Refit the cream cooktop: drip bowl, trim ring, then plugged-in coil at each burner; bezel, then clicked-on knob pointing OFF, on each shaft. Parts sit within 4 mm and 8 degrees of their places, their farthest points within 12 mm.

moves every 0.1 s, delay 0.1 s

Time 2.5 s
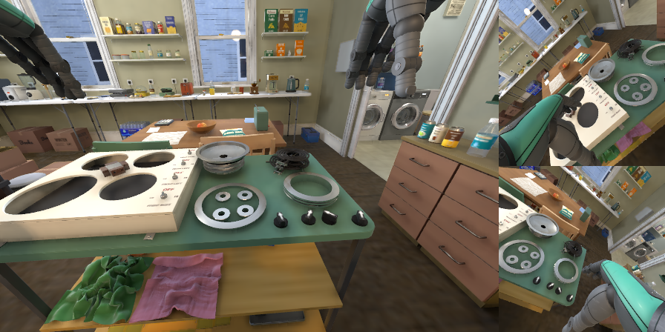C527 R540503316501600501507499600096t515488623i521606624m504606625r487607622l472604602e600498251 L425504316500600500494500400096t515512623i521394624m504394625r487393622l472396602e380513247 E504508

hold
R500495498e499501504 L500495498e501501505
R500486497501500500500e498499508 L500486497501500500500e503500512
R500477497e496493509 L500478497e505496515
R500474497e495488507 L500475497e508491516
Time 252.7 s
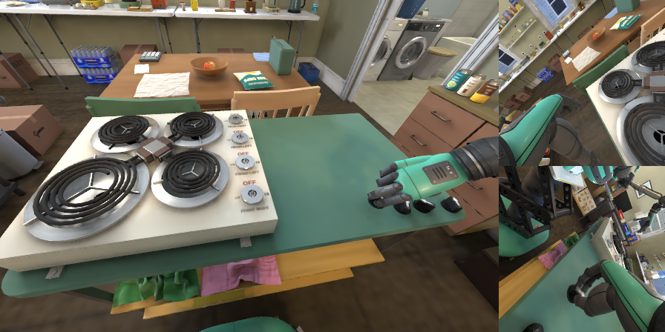C546 R579584311492593535404502472009t515537624i523561625m506560625r490540560l479540554e626521225 L387542313500600500518500402096t515512623i521394624m504394625r487393622l472396602e372532216 E490533

R469485538500501500500r500501498l500501498
R467487538
R466489538500501500500
R466490538r499501499l500501499
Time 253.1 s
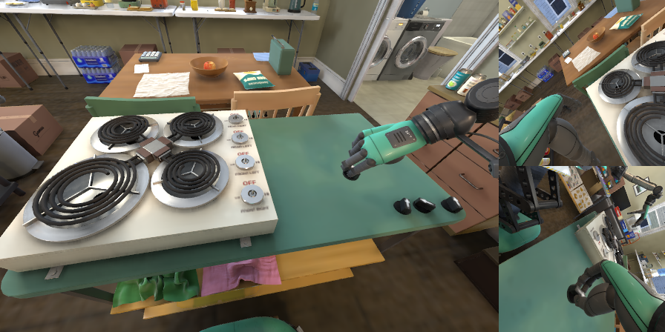C546 R565578327492594534404502473008t515537624i523561625m506560625r491541558l479540552e627528243 L387542313500600499518500402096t515512623i521394624m504394625r487393622l472396602e372532216 E490533

R465490537501501500500
R464491537501502500500
R463492536r500501499e477513544
R462492535501501500500e474508542
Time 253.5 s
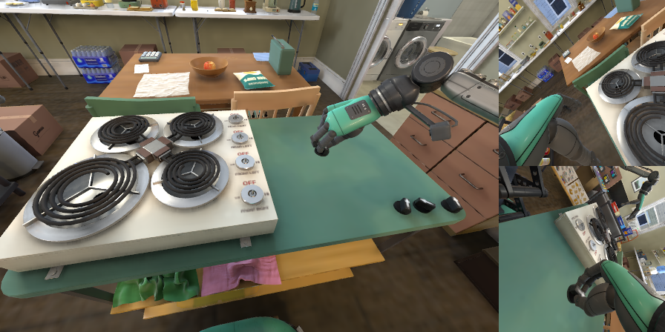C546 R549574344493594534403502475008t515537624i523561625m506560625r490542557l478541551e620538264 L387542313500600499518500402096t515512623i521394624m504394625r487393622l472396602e372532216 E490533

R461493534501502500500
R460494533
R459493532501501500500
R458494531501502500500
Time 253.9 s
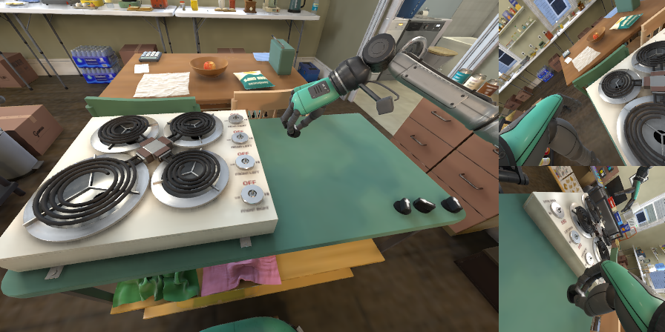C546 R532571358493594534403502477008t515537624i523561625m506560625r490542556l478541551e606541283 L387542313500600499518500402096t515512623i521394624m504394625r487393622l472396602e372532216 E490533

R457494529
R455494527501502500500e460494526
R454495524e459492522
R454495521501502500500e457492519
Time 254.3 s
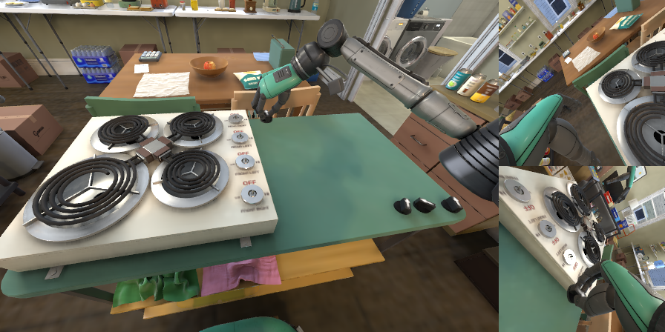C546 R513568371494594534402501479008t515537624i523561625m506560625r490542556l478541551e589540296 L387542313500600499518499402096t515512623i521394624m504394625r487393622l472396602e372532216 E490533

R457495516t500512496r500501499e460493515
R462497512501501500500e466493510
R472498509e474496506
R482498505501501500500
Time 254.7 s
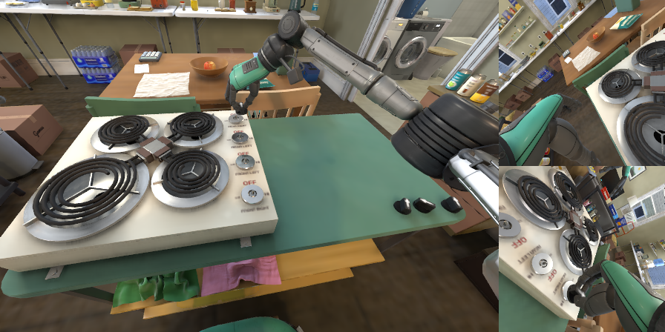C546 R495567377495594534402501481008t515537624i523560625m506560625r490543556l478541551e571537303 L387542313500600499518499402096t515512623i521394624m504394625r487393622l472396602e372532216 E490533

R492499502
R498499500
hold
hold
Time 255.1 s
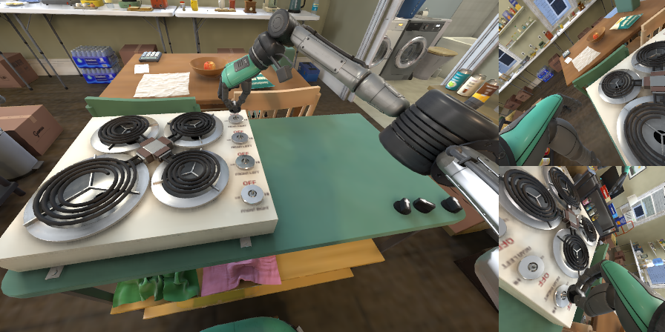C546 R491566378495594535402502482008t514537624i523560625m506560625r490543556l478541551e566537304 L387542313500600500518500402096t515512623i521394624m504394625r487393622l472396602e372532216 E490533

R500500500
hold
R501502501500500502500
R503508502498501504500
R504511502498501504500
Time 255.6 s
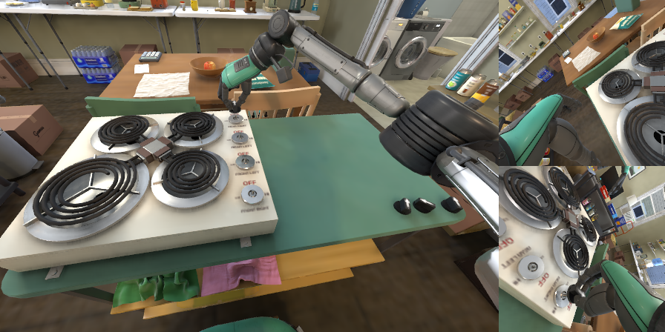C546 R491567378494594535402501482008t514537624i523560625m506560625r490543556l478541551e566537304 L387542313500600499518500402096t515512623i521394624m504394625r487393622l472396602e372532216 E490533

R502511502
R500509500
R499509499
R500507500
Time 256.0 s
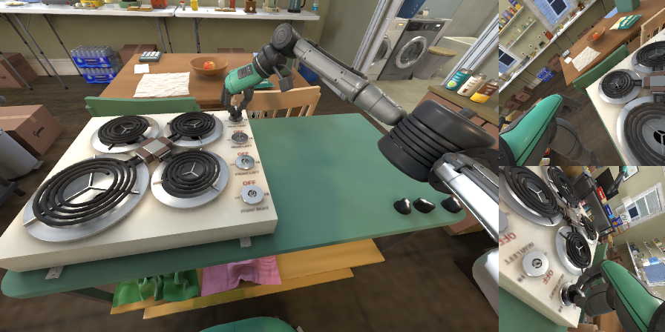C546 R492572379491594533402497483008t514537624i523560625m506560625r490543556l478541551e567540304 L387542313500600499518499402096t515512623i521394624m504394625r487393622l472396602e372532216 E490533

R500503500
hold
hold
R500503500
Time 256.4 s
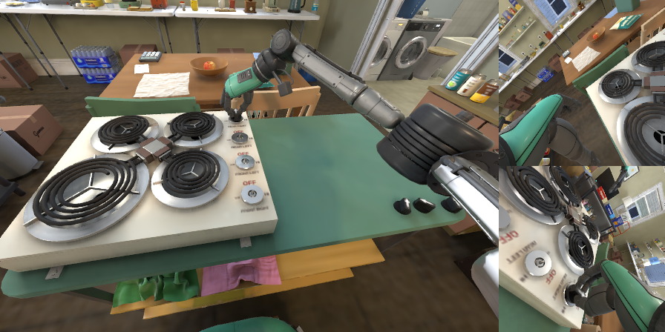C546 R492574379491594533402497483008t514537624i523560625m506560625r490543556l478541551e567541304 L387542313500600499518500402096t515512623i521394624m504394625r487393622l472396602e372532216 E490533

R500507500
R500510500
R500514500
R501517501499500499500
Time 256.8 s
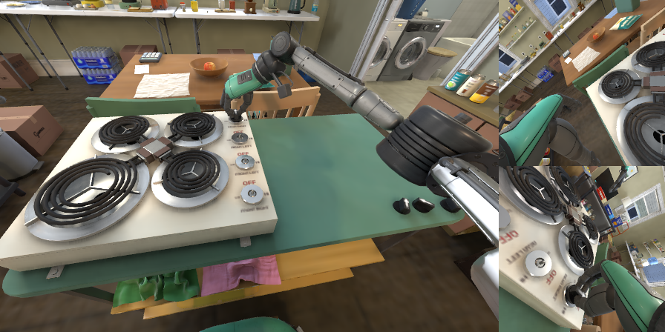C546 R492574379490594534402496483008t514536624i523559625m506560625r490543556l478541551e567542304 L387542313500600500518500402096t515512623i521394624m504394625r487393622l472396602e372532217 E490533

R501519501t503514495m500494498
hold
hold
R501511502
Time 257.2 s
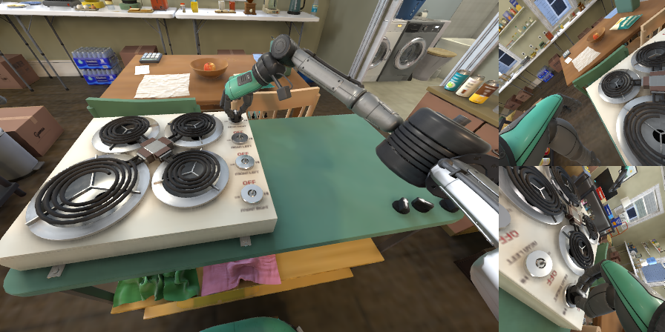C546 R492575379490593534402495483008t513536624i523559624m506559625r490543556l478541551e567543304 L387542313500600500518500402096t515512623i521394624m504394625r487393622l472396602e372532217 E490533

R501504502
R501500502
R501496501
hold
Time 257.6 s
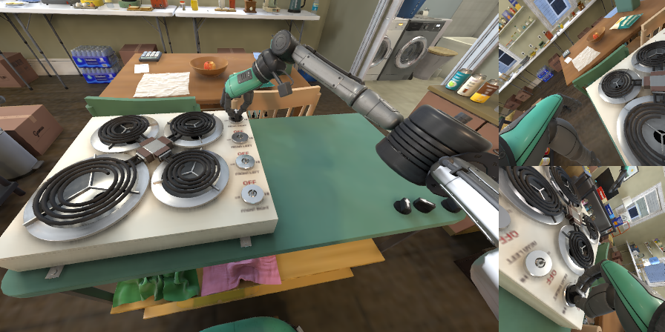C546 R492574379491594533402497483008t514536624i523559625m507560625r490543556l478541551e567542303 L387542313500600499518499402096t515512623i521394624m504394625r487393622l472396602e372532216 E490533

R500497500
hold
R500497500
Rt500510497i499495498m499495497
Rt500503499i500498499m500498499
Rt500499500i500501500m500501500
Rt500499500i500501500m500501500
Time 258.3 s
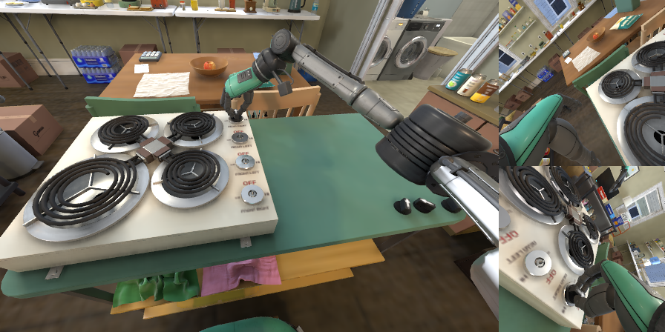C546 R492574379491594533402497483010t515536624i524560625m507561625r490543556l478541551e567542303 L387542313500600499518500402096t515512623i521394624m504394625r487393622l472396602e372532216 E490533

Rt500498500i500502500m500502500
Rt500498500i500503500m500502500
Rt500493500i500506500m500505500r500499501l500499501
Rt500492500i500506500m500506500r500499502l501498503
